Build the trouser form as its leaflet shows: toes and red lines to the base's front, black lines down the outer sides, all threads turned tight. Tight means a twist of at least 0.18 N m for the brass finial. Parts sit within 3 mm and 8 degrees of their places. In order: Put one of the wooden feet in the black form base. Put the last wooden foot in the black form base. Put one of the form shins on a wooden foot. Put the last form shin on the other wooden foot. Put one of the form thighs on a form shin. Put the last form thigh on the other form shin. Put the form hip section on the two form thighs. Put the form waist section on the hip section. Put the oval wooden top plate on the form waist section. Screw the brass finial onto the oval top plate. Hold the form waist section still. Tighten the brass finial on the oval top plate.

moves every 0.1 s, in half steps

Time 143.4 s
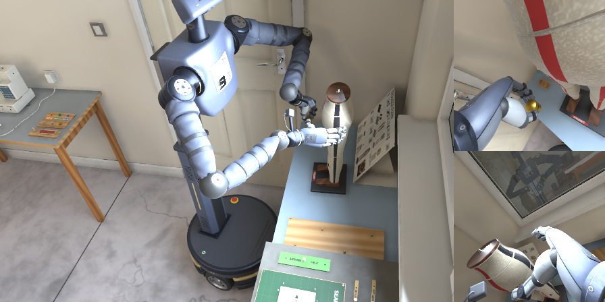C542 R559753551548529582586501449096t515477617i521617618m504618618r487618614l472614595e455736471 L549786605500600500429500430022t515471624i524435625m506435625r490457556l478458550e551720662

R534450562514496489500 L521376511500490500500e532398507
R525464544510498494500 L522376513502490501500e530380504
R513478527 L521378513502490501500e519380507
R505488512501500498500 L521376513502488501500e508384511
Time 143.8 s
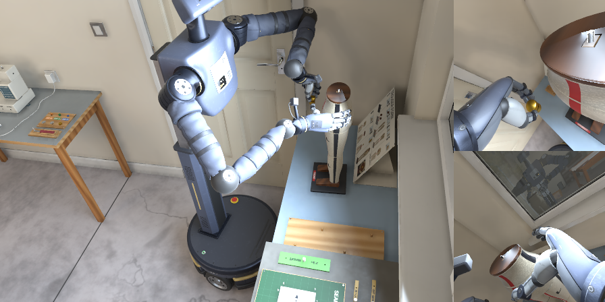C542 R564745561548521585587500451096t515477617i521617618m504618618r487618614l472614595e463738477 L554760608501600499434500425022t515471624i524435625m506435625r490457556l478458550e556697664

L521376513502488501500e496386512
R499500502 L523376507502490501500e489388512
L528380498500490500500e484396505
L539390475499484502500e488398476
